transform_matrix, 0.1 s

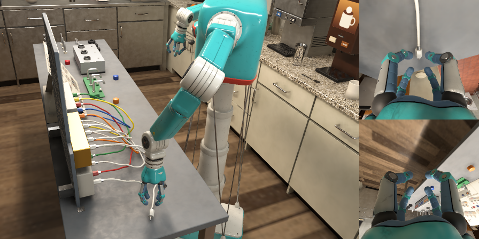R 305 -331 244, 22 -10 -97, 92 35 17, 38, tips 0 -25 123, 26 0 123, 0 26 123, -26 0 123. L 163 603 61, -5 24 -97, -59 -79 -17, 37, tips 0 25 124, 25 0 123, 0 -26 123, -25 0 123. Base. Camera -42 1386 881, 14 -84 -52, -98 -21 6
right matrix: -0.323 0.921 0.217 0.305 0.931 0.350 -0.102 -0.331 -0.170 0.170 -0.971 0.244; gripper: 0.038; thumb: 0.000 -0.025 0.123; index: 0.026 0.000 0.123; middle: 0.000 0.026 0.123; ring: -0.026 0.000 0.123
left matrix: 0.807 -0.589 -0.047 0.163 -0.563 -0.790 0.243 0.603 -0.180 -0.169 -0.969 0.061; gripper: 0.037; thumb: 0.000 0.025 0.124; index: 0.025 0.000 0.123; middle: 0.000 -0.026 0.123; ring: -0.025 0.000 0.123
base: 0.000 0.000 0.000

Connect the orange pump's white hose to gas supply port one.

right matrix: -0.323 0.921 0.217 0.305 0.931 0.350 -0.102 -0.331 -0.170 0.169 -0.971 0.244; gripper: 0.037; thumb: 0.000 -0.026 0.123; middle: 0.000 0.026 0.124; ring: -0.025 0.000 0.123
left matrix: 0.806 -0.590 -0.046 0.165 -0.563 -0.790 0.243 0.602 -0.180 -0.170 -0.969 0.036; thumb: 0.000 0.026 0.124; index: 0.026 0.000 0.124
